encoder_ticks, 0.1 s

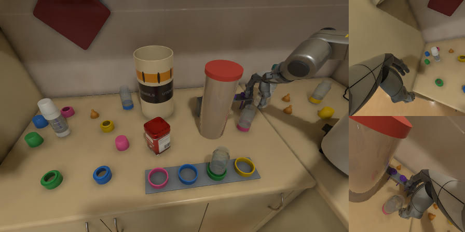R joints 88 91 -92 103 -99 47 -141, 611 -385 157, 0 0 -100, 100 0 0, 59, tips 12 13 134, 26 88 136, 6 88 135, -11 43 71. L joints 130 105 -81 129 -82 114 -92, 350 362 402, 0 0 -100, -71 -71 1, 59, tips 12 -13 134, 26 -89 135, 6 -89 135, -11 -43 71. Torso joints 740. Base. Head -8 42. Camera 137 -12 546, 73 -10 -67, -14 -99 0
3050,3079,1002,3224,920,2578,442,59,12,13,134,26,88,136,6,88,135,-11,43,71,3531,3240,1126,3515,1120,3349,999,59,12,-13,134,26,-89,135,6,-89,135,-11,-43,71,740,0,0,2048,1959,2526

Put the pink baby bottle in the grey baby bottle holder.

3049,3079,1002,3225,917,2577,447,59,13,13,134,26,88,136,6,88,135,-11,44,70,3531,3240,1126,3515,1120,3349,999,60,12,-13,134,26,-89,135,6,-89,135,-11,-43,71,740,0,0,2048,1960,2525
